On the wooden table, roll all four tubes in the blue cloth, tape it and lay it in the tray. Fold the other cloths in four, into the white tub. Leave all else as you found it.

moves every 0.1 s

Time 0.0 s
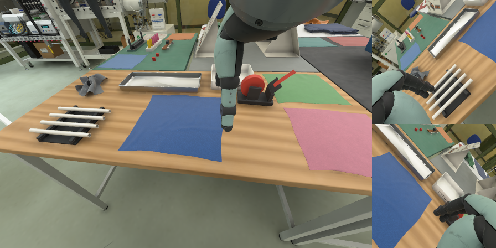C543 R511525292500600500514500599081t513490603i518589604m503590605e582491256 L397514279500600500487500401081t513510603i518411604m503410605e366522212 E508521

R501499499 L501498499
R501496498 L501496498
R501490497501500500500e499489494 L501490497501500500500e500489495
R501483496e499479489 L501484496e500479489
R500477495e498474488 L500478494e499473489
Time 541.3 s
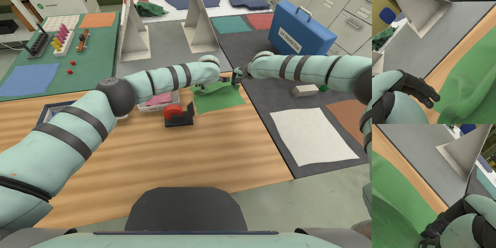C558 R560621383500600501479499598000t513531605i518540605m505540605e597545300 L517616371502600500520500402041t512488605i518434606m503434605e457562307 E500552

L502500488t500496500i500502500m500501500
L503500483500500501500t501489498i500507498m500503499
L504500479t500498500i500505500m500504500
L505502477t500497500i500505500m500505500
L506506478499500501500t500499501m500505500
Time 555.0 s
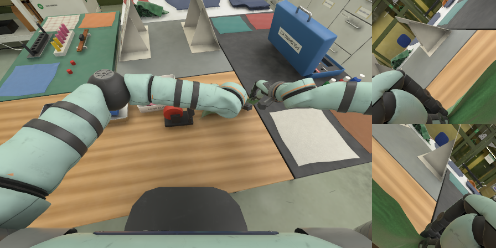C558 R569609349497598521487479597000t513531605i518541605m505540605e623536274 L526606342498598521513521403000t512468605i517461604m505458606e455558309 E500552

R501514481503500500500 L502516480502500501500
R502515481502500501500 L502516480502500501500
R502514481502500500500 L501516479503500501500
R502514481503500500500 L501517479503500501500
R502514481503500500500e504509493 L501516480503500500500
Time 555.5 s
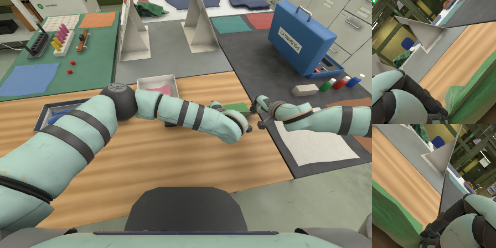C558 R571617339497596526488474596000t513531605i518541605m505540605e626542268 L527616331496596526513526404000t512468605i517461604m505458606e458565307 E500552

R502514482503500500500e503508494 L501516479503500500500e508511494
R501513483503500501500 L501515481503500501500e509510494
R501512485503500501500 L501514483502500501500
R501510487502500500500 L501511486502500500500
R500506490502500500500 L500508489502500500500e502514493
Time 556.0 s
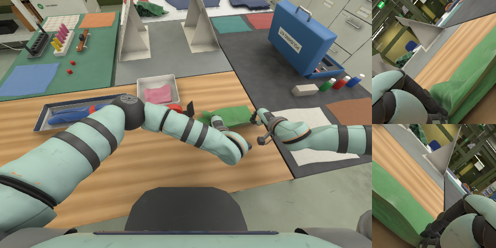C558 R571625331496595531488469594000t513531605i518540605m505540605e628546264 L528624323496595531512531406000t512468605i517461604m505458606e462571304 E500552

R500503494 L500506492e500516493
R500501496501500500500 L499503495501500500500e500512494
Le500506497
R499499499
hold
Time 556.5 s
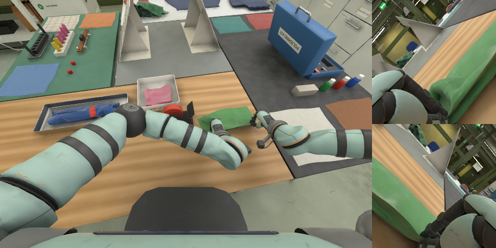C558 R572626330496595532488467594000t513531605i518540605m505540605e628548264 L528626322496595532512532406000t512468605i517461604m505458606e462577301 E500552

L499498499
hold
R499496501 L499496501
R499494504499500499500 L498493504499500500500
R499490508498500499500 L497488508498500500500
R498485511497500500500 L497483513497500499500
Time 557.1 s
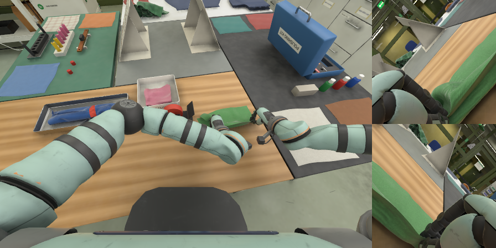C558 R571623333496595530488470594000t513531605i518540605m505540605e628546265 L528622325496595530512530405000t512468605i517461604m505458606e461575302 E500552

R497482514496500500500 L496480516497500499500
R497480516496500499500 L496477518497500500500
R497480517496500499500 L496477520496500500500
R497480518497500499500 L496477521496500499500e493481508
R497480519497500499500 L496478521496500499500
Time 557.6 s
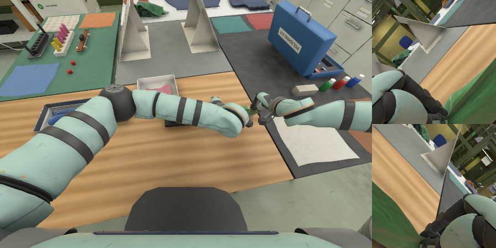C558 R570613343497597523487477596000t513531605i518541605m505540605e625540269 L527611336497597523513523403000t512468605i517461604m505458606e457566307 E500552

R496479520496500500500 L496479521497500499500
R496480520496500500500 L495479521497500499500
R496480520497500499500e491486513 L495479521496500499500
R497480520497500499500 L496479522497500500500
R497481521497500499500 L496480522497500500500
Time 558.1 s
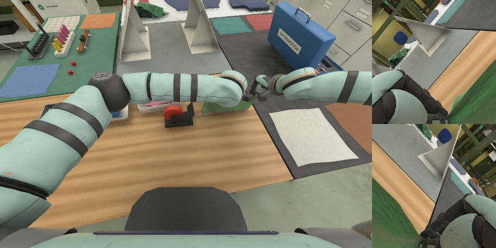C558 R569604354498599516487484598000t513531605i518541605m505540605e621533276 L525601348497599516513516402000t512468605i517461604m505458606e455559309 E500552

R496485521497500499500 L496485522497500499500
R496488521497500499500 L495489522497500499500
R497493518498500500500 L495494519
R497497514499500500500 L496497514499500500500
R498498509499500500500 L498498509499500500500
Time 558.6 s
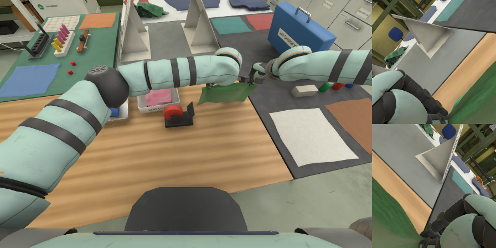C558 R567600364498599511487489599000t513531605i518541605m505540605e615531283 L524597359498599511513511401000t512468605i517461605m505458606e455555309 E500552

R499498504 L498498505
R499498501500500499500
L498498499500500500500
hold
R499498499
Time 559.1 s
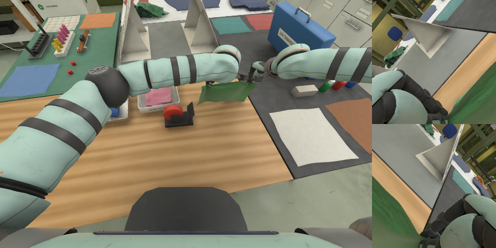C558 R567600365499599510487490599000t513531605i518541605m505540605e614531284 L524597360498599510513510401000t512468605i517461605m505458606e455555310 E500552

hold
hold
hold
hold
hold
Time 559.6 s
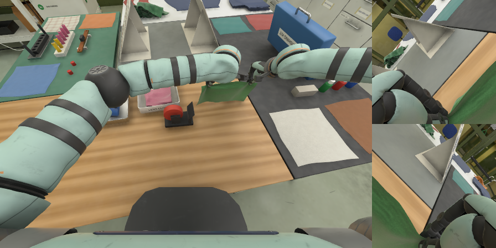C558 R567600365499599510487490599000t513531605i518541605m505540605e614531284 L524597360498599510513511401000t512468605i517461605m505458606e455555310 E500552

R499499499 L499499498500502500500
R499500498 L499500498500504500500
R499501498 L499501498500507500500
R500502498501500500500 L498502498501509499500
R499503497 L498504497501511499500
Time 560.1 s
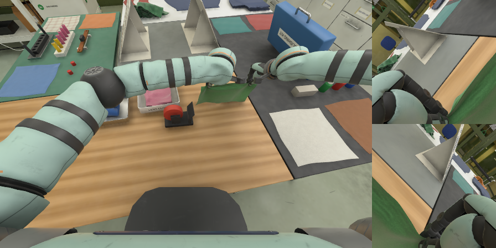C558 R567602365499599511487489599000t513531605i518541605m505540605e614531284 L524599359500599511501511401000t512468605i517461604m505458606e452556310 E500552

R499503496 L499504496500514500500
R500503495501500500500 L499503495501514500500
R501503492 L499504492501512500500
R501503486502500500500 L500504486501507500500
R502503481 L501503480502502499500e495503501
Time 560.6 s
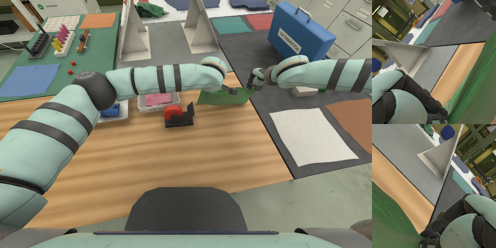C558 R568604360498599513487487598000t513531605i518541605m505540605e617533282 L524601355502599513482513403000t512468605i517461604m505458606e446559310 E500552

R503503479502500500500e508502490 L502503477
R502503478502500500500e508500489 L502503477502500500500
R502502479502500500500 L502503477
R502504479502500500500 L501505477501500500500
R502507480502500501500 L501508478502500500500
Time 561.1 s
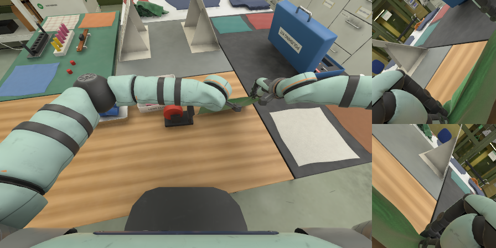C558 R569607349498598517488483598000t513531605i518541605m505540605e622533274 L526604342503599517482517403000t512468605i517461604m505458606e445561310 E500552

R501508481502500501500 L501509480503500500500
R502511482502500500500 L501512482502500499500
R501513484503500500500 L501514483502501499500
R501513485503500500500 L501514483503501500500
R502512484503500500500 L501514483503500500500
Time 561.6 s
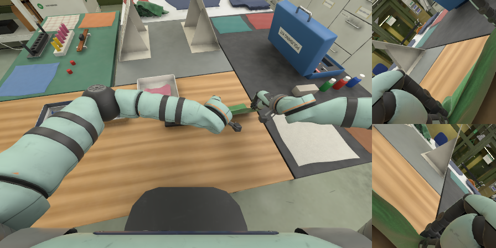C559 R570614341497597522488477597000t513531605i518541605m505540605e625538269 L527612333504597522482523404000t512468605i517461604m505458606e446567308 E500552

R501512484503499500500 L501513483503499500500
R501512484502499500500 L501514482502500500500e505510495
R502513484502500500500 L501514483502500499500e504509495
R501513485503500500500 L500514484503500499500e504511495
R501512487503500500500 L500514485503500500500
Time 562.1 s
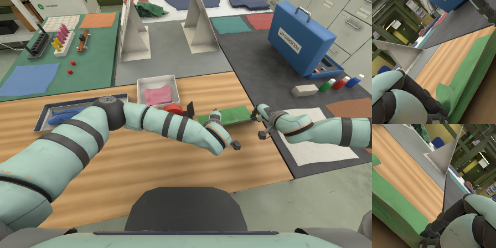C558 R571622333497596527487472595000t513531605i518541605m505540605e627544265 L528621325505596527483528405000t512468605i517462604m505458606e448574305 E500552

R501510488503500501500 L500512486502500500500
R500508490 L500509489502500500500
R500505493502500500500 L500508491502500500500
R500503495 L500505494
R500502497 L499502496
